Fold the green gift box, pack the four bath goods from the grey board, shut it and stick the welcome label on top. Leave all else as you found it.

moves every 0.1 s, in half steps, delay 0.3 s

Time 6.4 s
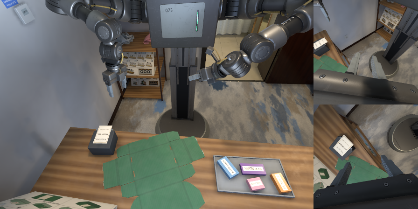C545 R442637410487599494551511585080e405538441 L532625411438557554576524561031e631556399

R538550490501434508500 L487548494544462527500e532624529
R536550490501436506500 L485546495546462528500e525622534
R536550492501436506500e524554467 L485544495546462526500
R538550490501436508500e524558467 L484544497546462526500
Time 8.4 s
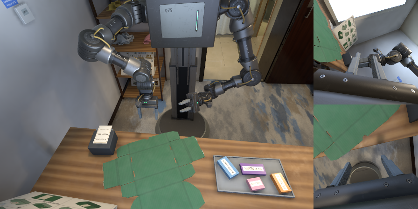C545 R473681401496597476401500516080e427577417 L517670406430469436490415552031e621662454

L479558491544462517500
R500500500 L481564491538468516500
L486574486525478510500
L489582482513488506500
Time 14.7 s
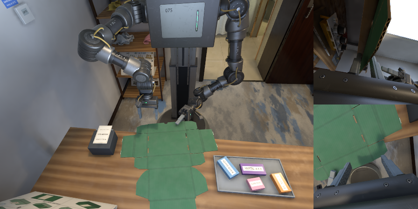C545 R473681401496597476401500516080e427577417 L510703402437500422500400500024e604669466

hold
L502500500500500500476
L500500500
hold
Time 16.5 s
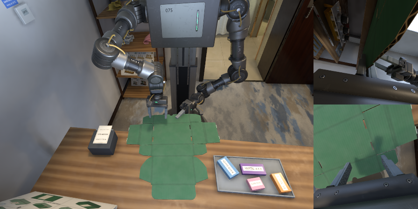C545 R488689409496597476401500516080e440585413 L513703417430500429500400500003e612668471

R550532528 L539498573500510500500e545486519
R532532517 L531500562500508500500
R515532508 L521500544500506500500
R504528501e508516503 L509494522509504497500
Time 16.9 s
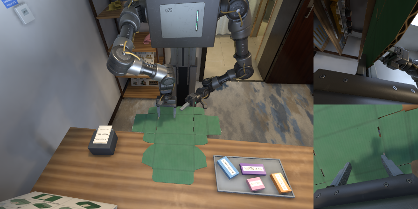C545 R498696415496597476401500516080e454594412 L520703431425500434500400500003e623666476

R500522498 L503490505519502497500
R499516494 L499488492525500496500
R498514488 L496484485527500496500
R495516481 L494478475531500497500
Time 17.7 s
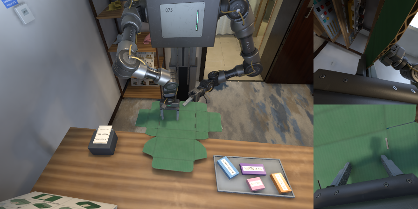C545 R503704415497597476401501515080e458600413 L525700438423521440495404474003e634661475

R492504460 L489460444531498497500
R492498460 L488454439533498497500
R494494463 L491458442535498496500e505466408
R496494475 L495470457525498498500e504472428
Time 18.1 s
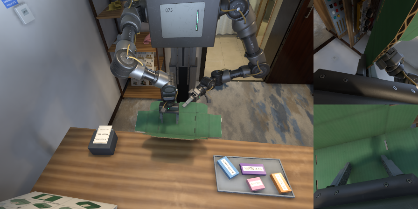C545 R502704408497597476401501515080e456599413 L524694430423536447491413452003e638657465

R496492489 L499486480e501486468
R490472498504494501500 L502480500498498502500e502500502
R482444501506488501500 L502458511492498501500
R468418497506482499500 L501436506492498501500
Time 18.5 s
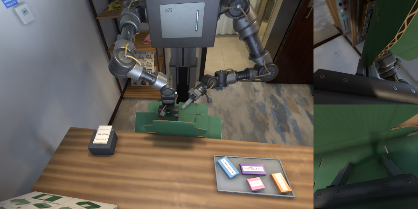C545 R501703402497597476401500515080e455598412 L522687421425548455489424436003e639652450

R457404493506478499460e438406498 L499424494494498501500
R438404482500474498460 L496434473500498500500
R426416472494472499460 L491454456506500501500
R415430462488472498460 L488484437514502498500
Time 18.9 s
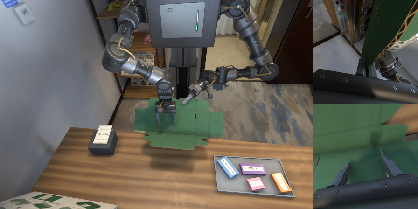C545 R496691402499598479400500507080e450589411 L523677423425546453490421439003e640652451

R410440455486472498460 L487510429523502498500
R408452453484470497460 L492528436531500495500
R413462451483466495464 L495538455537500494500
R422476453481464493500 L499542471540500492500e477432417
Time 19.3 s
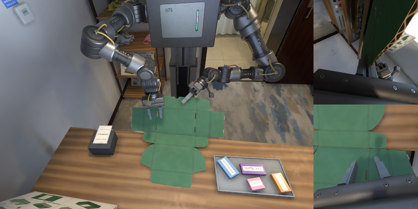C545 R482675396504597475401501488040e432573415 L521670414425549456490425434003e639645438

R432490455481464491500 L498542477542500493500
R440504456483464491500 L499542480544500493500
R447512455483464491500e432540558 L499540480544500493500
R448516455483462491500e443542554 L499538482542500493500
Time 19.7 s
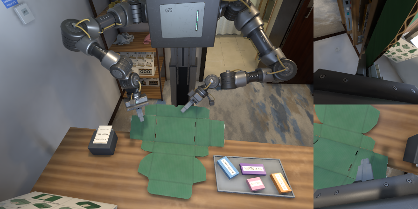C545 R465668387514593465406502465000e409569427 L520677405427561469487443419003e637631419

R452518458484462489500 L497534483541500495500
R458522461484462489500 L497532483541500495500
R470526461485464490500 L497528483541500495500
R484536461487464490500 L499526484541500495500
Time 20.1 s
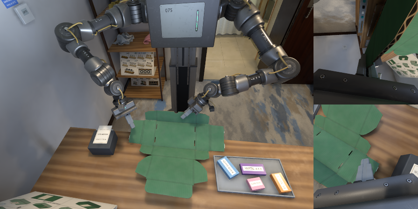C545 R454671378529587461418502443000e395575439 L519684401430570487485467407003e631623411

R498542463488462488500 L499524484539500494500
R510548465490462488500 L499524484539500494500
R517552468490464488500 L496522485539500494500
R521548473492468489500 L496518487535500496500
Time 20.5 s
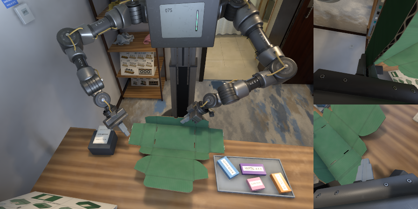C545 R449677371545581462435501424000e393582442 L519690398433574507484494401003e625621406

R518542477493474491500 L498516489527500496500
R510524485497484493500 L500510498508500499500
R505508495498494498500 L501504504488500502500
L502500511475500504500
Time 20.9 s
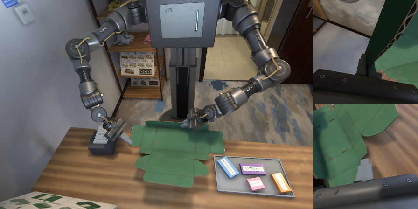C545 R452686365560575470455500411000e400592436 L518694395436573525484519403003e616620402

L502498511473500504500
L503498509477500504500e525502510
L501500506483500503500
L499500504491500503500
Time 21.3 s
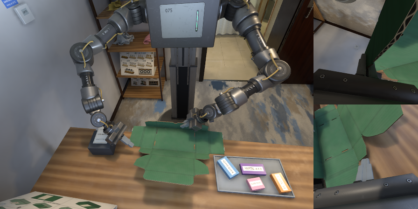C545 R453688363562573473460500409000e404596434 L518695396435574518484511402003e617621403

hold
L500500500500500500500
hold
R500500500
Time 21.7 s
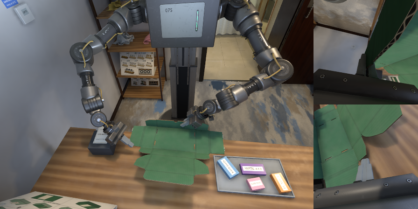C545 R453688363562573472459500409000e404596434 L518694397434574510484500401003e621622405

R503512494
R506534485
R517550481
R531554481
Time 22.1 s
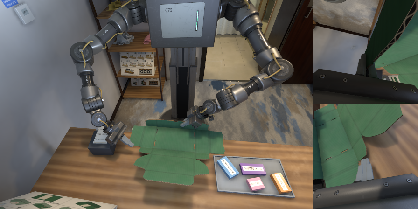C545 R453688363562573472459500409000e404596434 L518694396434574510484500401003e621622405

R542538491
R543512507502500502500
R541484523501500506500
R540464531503500509500
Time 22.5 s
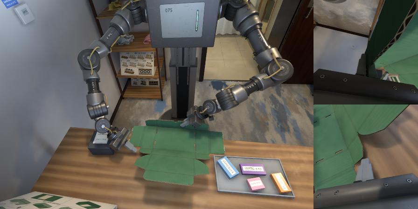C545 R457697360562573473460500409000e411603431 L518694396434574510484500401003e621622405

R545460536506500511500
R554464531508498515500
R565472523509496518500
R573482514511496518500
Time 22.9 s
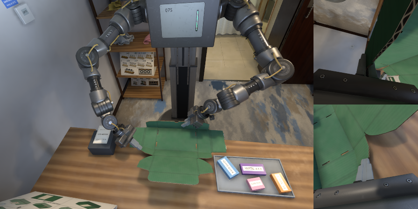C545 R463694363558576472458499409000e410600430 L520695396434575509487500401003e622622406

R576500504513496518500
R574518496513498518500
R564536490512498516500
R552542478508498513500
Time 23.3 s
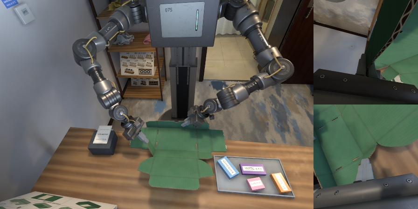C545 R473686366549584476458498409000e412590427 L520694397434575508488500401003e622622406

R537538472506500511500
R529530472503500509500
R519522481
R510510489
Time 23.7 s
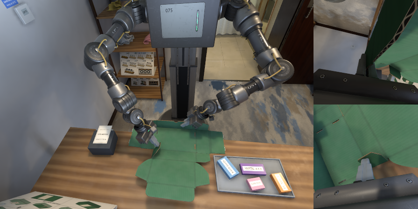C545 R486692363541589482459500409000e426591419 L519694396434574510485500401003e621622405

R496490501
R485468518
R476446539500500500500e446444509
R468432560
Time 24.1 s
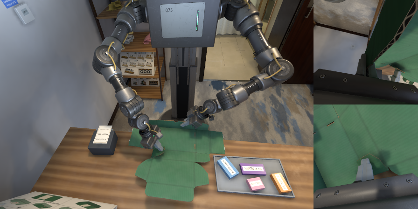C545 R489695360539591483459500409000e436594416 L519694396433574510485499401003e621622405

R463438579502496500500
R461458593502494500500
R459478603502490500500
R458488609500490500500e412496557
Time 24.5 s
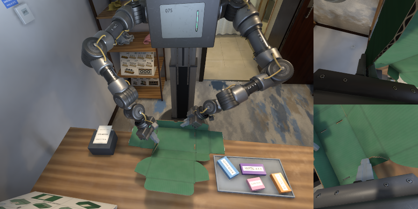C545 R484684368538591482459500409000e427585418 L519694396434574510485500401003e621622405

R460490609500490498500
R460492607500490498500
R464502599502490500500e436508555
R471518580502492500500e449532551
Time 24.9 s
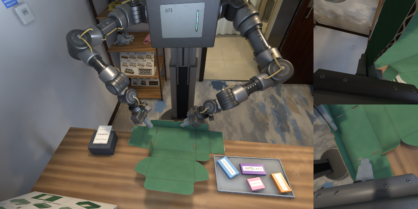C545 R476680388539591485465499407000e410579427 L519694396434574510484500401003e621622405

R483540556
R491556529
R499562508
R500556488
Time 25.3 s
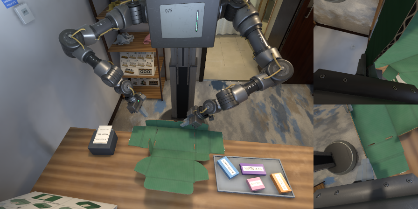C545 R470681406540591487470500405000e397582438 L518694397434574510484500401003e621622405

R503540470
R504520452
R512504439500498500500
R522500437500496502500
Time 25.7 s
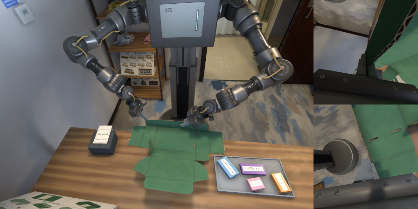C545 R469693407540591488470501405000e397591439 L518694396434574510484500401003e621622405

R538500443499490504500
R548500453501482508500
R556498467501478508500
R562498480501484506500e566492456
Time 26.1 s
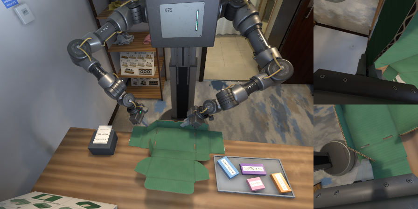C545 R472694396540591489472501404000e403592434 L518694396433574510485500401003e621622405

R563500496e554496466
R563500514e540504478
R555498525
R546498532
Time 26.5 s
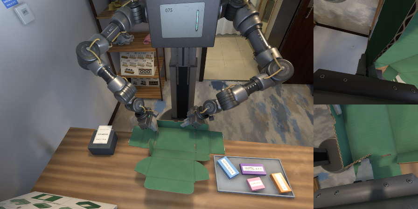C545 R483694390537593494484500401000e416591424 L519694396434574510485500401003e621622405

R528500527
R514500516
R498494500500500502528
R488480486499500504500
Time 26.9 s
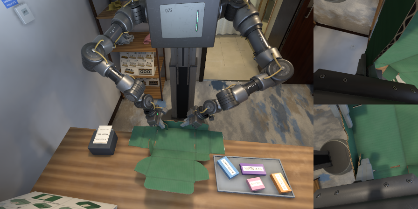C545 R494694395537593494484500401000e422592421 L519694396434574510485500401003e621622405

R481464483501500504500
R479454491501500504500
R483450507
R486456524
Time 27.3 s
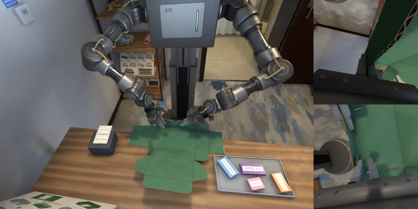C545 R493691394535593494484499401022e423591420 L518694397434574511483500401003e621622405

R492476535
R498502538
R505528529
R514546516
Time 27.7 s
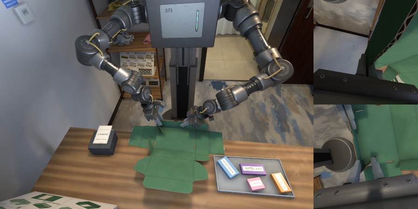C545 R490683396534594494484500401028e419584421 L518694396434574510484500401003e621622405

R518554503
R516548499
R511534498
hold
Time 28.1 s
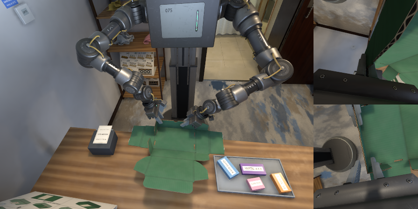C545 R491689401534594494484500401028e419587422 L518694396434574510484500401003e621622405

hold
R500500500
R500500500500500500472
hold
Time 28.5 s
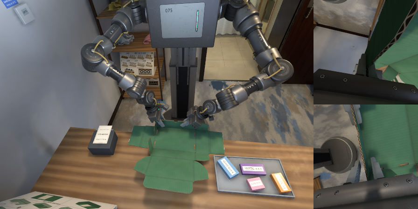C545 R493694400534594494484500401028e422593421 L518694396434574510484500401003e621622405

hold
hold
hold
hold
hold
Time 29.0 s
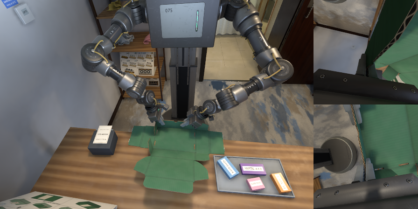C545 R493694400534594494484500401003e422593421 L518694396434574510484500401003e621622405

hold
L500500500500500500522
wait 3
L508488499
L523466498498502498500
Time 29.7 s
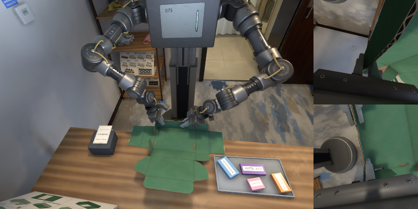C545 R493694400534594494484500401002e422593421 L519694396434574510484500401020e621622405

L543442495494506497475
L561426496490510496500
R496502501 L581436501486516496500
R488500502 L594462509483524493500
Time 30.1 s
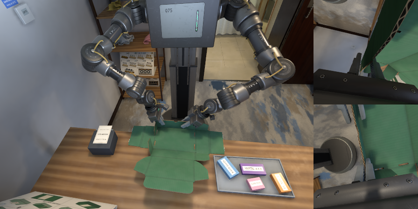C545 R493694400534594494484500401002e422593421 L520692396434575510484500401025e623620405

R479500505 L591496513481526493500
R475500504 L573526512481524495500e545484521
R475502504 L545548507485520495500
R477502504 L522562500488516496500
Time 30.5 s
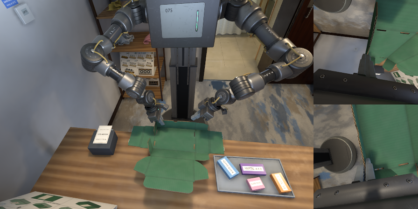C545 R492694401534594494484500401002e421593422 L535680396438578510474491404000e636610406

R481502503502500500500 L504558486490514496500
L493544468488516496500
L481524452484520497500
R500500500 L475510443482524497500
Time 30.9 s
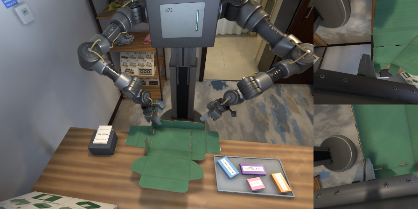C545 R488694401534594494484499401002e417592424 L546688398442581510460482410000e641609409

L464502446480528499500
L453500454478530498500
L444500469478532498500
L438500480478532498500
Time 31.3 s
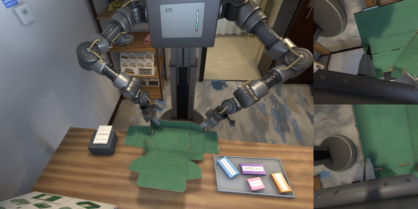C545 R486694401534594494484500401002e416592424 L543694390444583510448475418000e634611405

L438500494478534498500
L440498509478534498500
L444498523478534498500e448488482
L452498535478534498500
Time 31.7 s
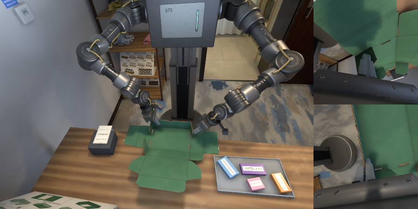C545 R486694401534594494483500401002e416592424 L533694383447584509432464436000e621610399

L463500539480532499500
L476500537484528497500
L485500528488520498500
L496500514
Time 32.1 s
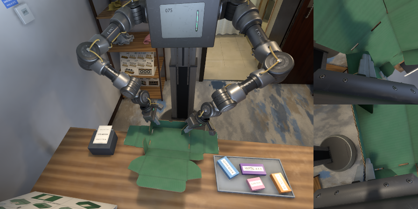C545 R486694402534594494484500401002e416592424 L522694386450586508419457460000e611608396

L504488501496506501500
L512464486493512505500
L527440472485524508500
L539426458476534508500
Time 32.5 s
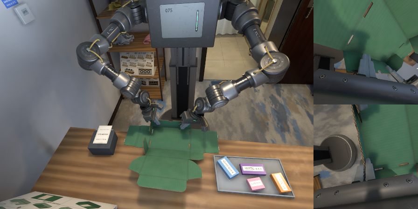C545 R486694402534594494484500401002e416592424 L518694392453588508414455476000e607607395

L551438445470540509500
L559464435466544511500
L566488428462548512500
L567498426462550512500
